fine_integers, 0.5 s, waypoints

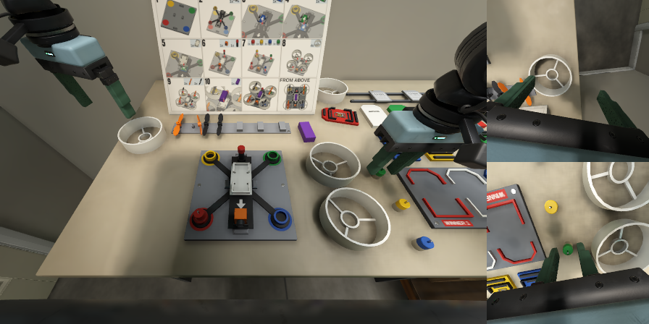R 439 -284 32, 0 1 -100, -1 100 1, 32. L 550 291 101, 0 0 -100, 34 94 0, 110. Base. Head 0 52. Camera 229 0 317, 62 0 -79, 0 -100 0
43861,-28412,3160,188,-31402,-159,3235,54998,29108,10077,5357,30942,-64,10976,0,0,0,17,9063

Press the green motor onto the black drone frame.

43869,-28447,2480,187,-31420,-154,3235,55005,29090,10107,5357,30941,-65,10976,-3,3,0,9,9064
